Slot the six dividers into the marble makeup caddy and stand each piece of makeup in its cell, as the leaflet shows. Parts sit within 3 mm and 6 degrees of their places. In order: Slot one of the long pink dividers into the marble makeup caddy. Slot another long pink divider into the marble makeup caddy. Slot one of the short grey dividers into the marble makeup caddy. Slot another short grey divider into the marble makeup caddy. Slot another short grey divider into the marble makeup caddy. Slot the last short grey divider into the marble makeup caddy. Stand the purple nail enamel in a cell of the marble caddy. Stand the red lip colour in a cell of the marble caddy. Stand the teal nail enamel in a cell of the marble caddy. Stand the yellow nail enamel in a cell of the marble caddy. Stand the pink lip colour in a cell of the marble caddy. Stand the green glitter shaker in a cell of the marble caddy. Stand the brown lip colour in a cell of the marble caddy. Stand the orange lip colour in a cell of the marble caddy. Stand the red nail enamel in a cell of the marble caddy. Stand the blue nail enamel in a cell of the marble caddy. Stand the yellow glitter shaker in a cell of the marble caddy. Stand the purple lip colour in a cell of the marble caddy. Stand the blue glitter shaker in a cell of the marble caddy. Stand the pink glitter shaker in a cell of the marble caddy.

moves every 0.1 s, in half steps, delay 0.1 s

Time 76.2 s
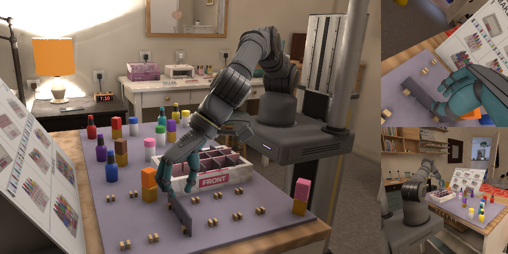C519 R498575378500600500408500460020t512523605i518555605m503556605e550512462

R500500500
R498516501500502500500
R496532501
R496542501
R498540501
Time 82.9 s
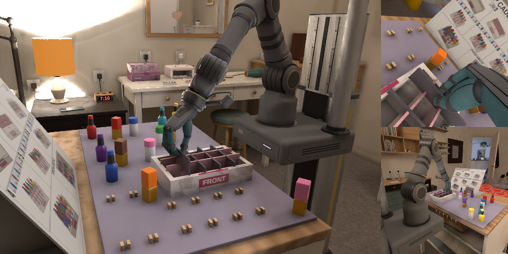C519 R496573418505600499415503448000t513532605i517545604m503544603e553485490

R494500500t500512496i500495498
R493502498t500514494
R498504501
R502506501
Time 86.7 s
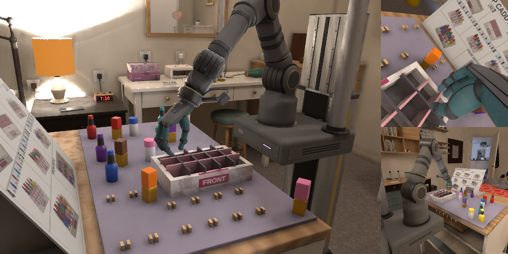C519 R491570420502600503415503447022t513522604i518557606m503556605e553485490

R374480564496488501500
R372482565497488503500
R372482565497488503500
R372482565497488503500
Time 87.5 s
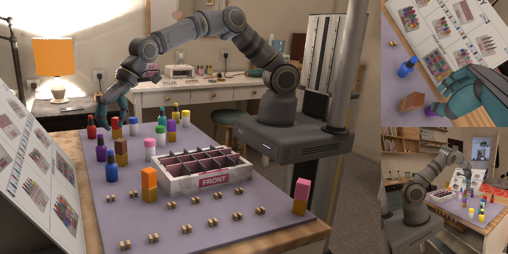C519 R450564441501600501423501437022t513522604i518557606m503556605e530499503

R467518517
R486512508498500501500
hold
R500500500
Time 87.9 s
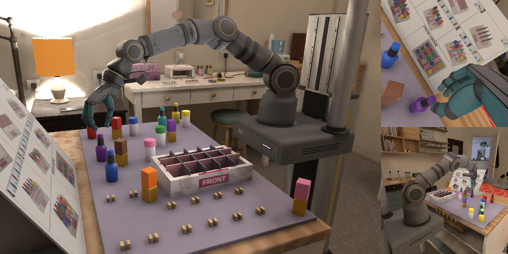C519 R441566445500600501424500436022t513522604i518557606m503556605e525506504

hold
hold
hold
hold
R500500500
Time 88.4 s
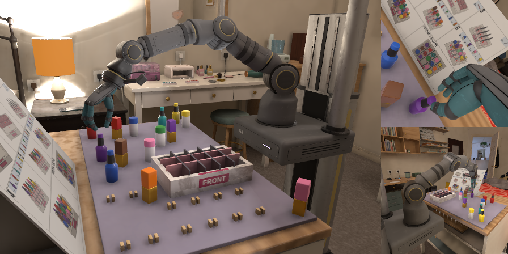C519 R441566445500600500424500436022t513522604i518557606m503556605e525506504

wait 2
R500514500t500497500i500502499m500503500e495508505
R498528501i500502499
R498536501i500502500
R498532501
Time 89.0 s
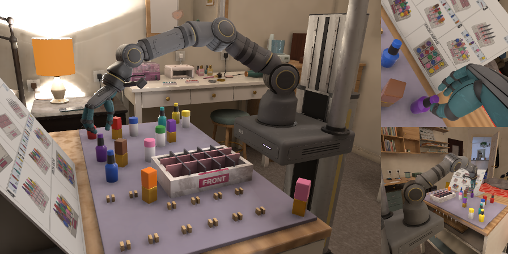C519 R441569445500600500424500436026t513520604i518558605m503559605e525507505

R500522500
hold
R500502500
hold
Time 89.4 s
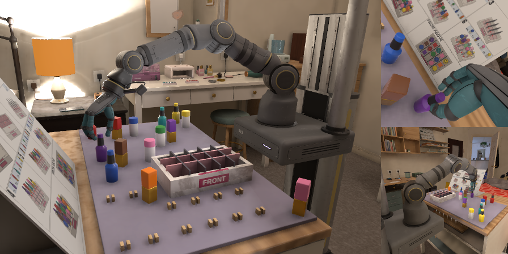C519 R441573444500600500424500435027t513520604i518559605m503559605e524508505

hold
Rt499501501i501498500m500498500
Rt500505500i501495499m500496499
Rm500496499
Rt501506499i500496499m500496498
Rt501506499i499496499m500496498
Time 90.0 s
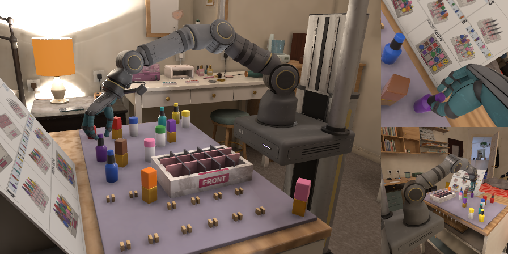C519 R441573444500600500424500436019t513524604i519555604m503555604e524508505

Rt501505499i499496498m500496498
Rt500505499i500496498m500496498
Rt500504499i500496498m500496498
Rt499504499i500496498m501496498
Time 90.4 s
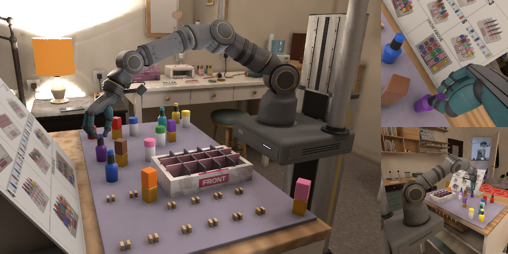C519 R441573444500600500424500436010t513528603i519551603m503551602e524508505

Ri500496498m501496498
Ri499496498
hold
Rt500505499
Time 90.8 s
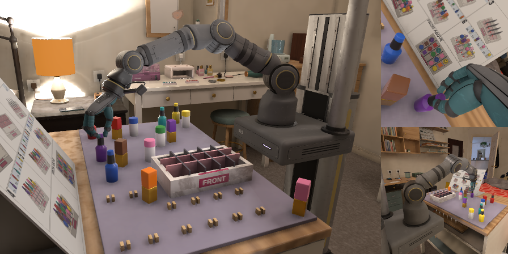C519 R441573444500600500424500436009t513528604i518549601m504550601e524508505

R500496500
R500484500
R500464500
R501438502
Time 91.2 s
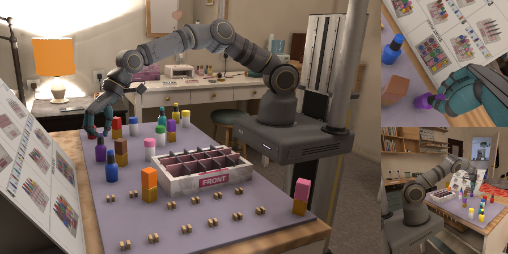C519 R441571444500600500424500436009t513527604i518548601m504550601e524508505

R504416499
R525402491
R550400478
R582420466
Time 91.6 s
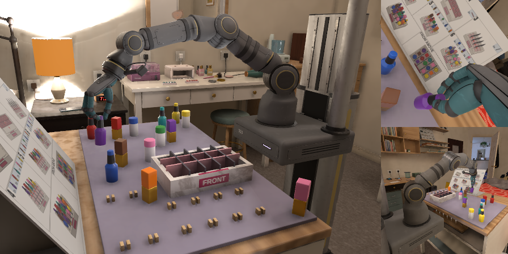C519 R443557443500600500424500435009t513527604i518548601m504550601e526504505

R604448456
R617480450
R621498447
R622508447
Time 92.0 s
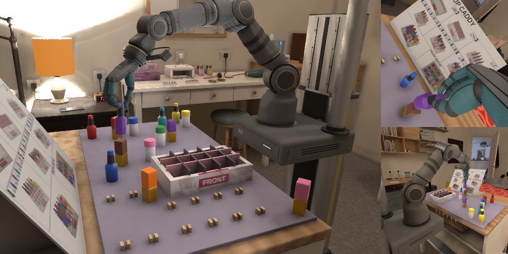C519 R461549436500600500423500436009t513527604i518548601m504550601e537492504

R621512449
R610516454
R593520461
R563524473
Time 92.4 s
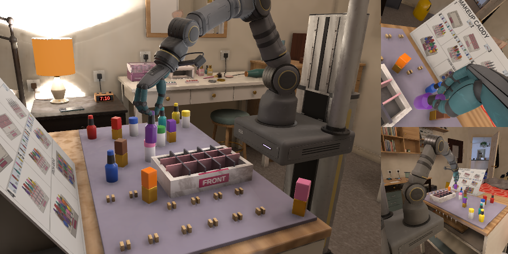C519 R481551427500600500423500436009t513527604i518548601m504550601e549484502

R539526483
R517520493
hold
hold
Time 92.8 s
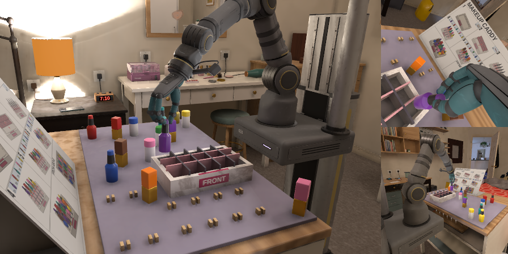C519 R488555424500600500423500436009t513527604i518548601m504550601e553482500

hold
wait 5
R498510501514500496500
R498522499523500494500
R498538499523500494500
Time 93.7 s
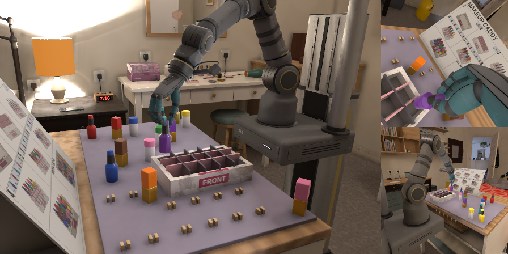C519 R488556424501600501424501436009t513527604i518548601m504550601e553483500

R498546499
R501550502
R501548502e484510494
R501540502
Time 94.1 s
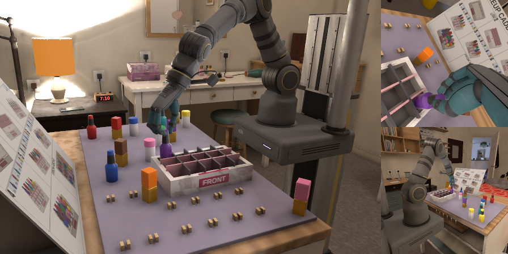C519 R488563424503599512424510436009t513527604i518548601m504550601e549486496

R498530501
R498516501
hold
R501502502
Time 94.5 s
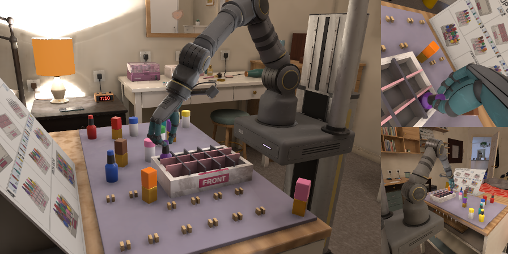C519 R488569424503599511424510436009t513527604i518548601m504550601e547487495

hold
hold
Rt499496500i500502500m500502500
Ri499503501
Rt499495500i499503501
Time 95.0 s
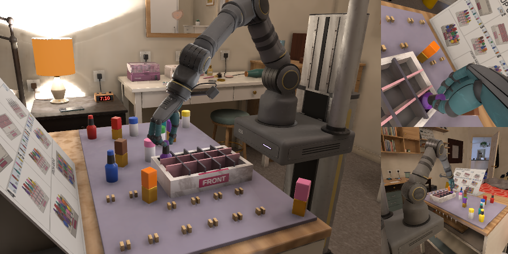C519 R488569424503599511424510436010t512526604i518549601m504550601e547487495

Ri500504501m500503501
Rt500499500m500503501
Rt500501500i501503501m500503501
Rm500502501
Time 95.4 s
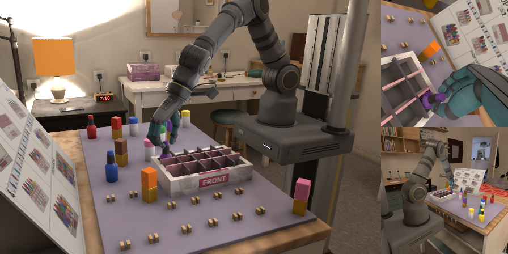C519 R488570424503599511424510436019t512522604i517553602m504553601e547487495

Ri500498500m500499500
Ri500498500m500498500
hold
Ri500498500m500498500
Rm500498500
Ri500498500
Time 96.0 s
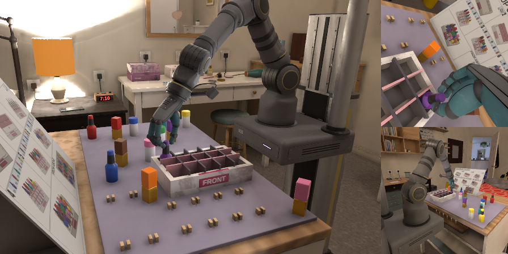C519 R488570424503599511424510436016t512523604i518552603m504552602e547487495

Ri500498500m500499501
R498496501t501496500i500509502m500508503
R498484501t501490500i500515502m500514503
R497468503i500513502
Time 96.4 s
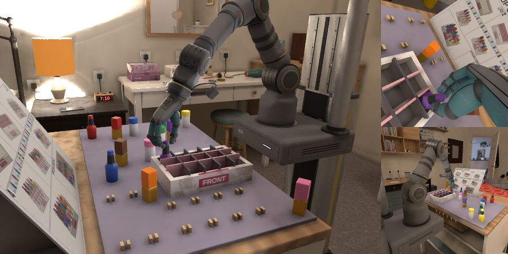C519 R488569424503599511424510436022t512521604i518555604m504556604e547487495

R490450515
R478444533500498500500
R458458561498490501500
R441482584496484499500
